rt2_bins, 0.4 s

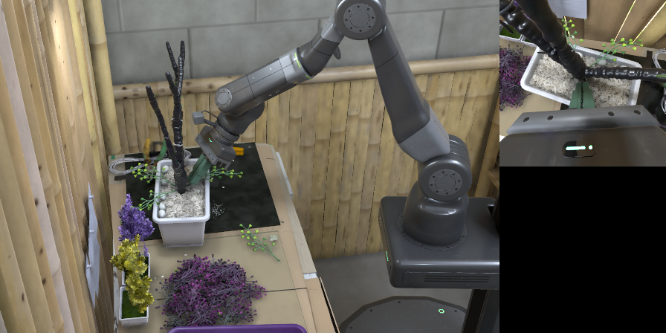R 643 -58 867, 55 26 -79, 45 -89 2, 2. Base. Camera 475 1307 1906, 2 -81 -59, -100 -2 0

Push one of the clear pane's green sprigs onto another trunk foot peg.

0 129 129 127 128 127 128 226 128 128 128
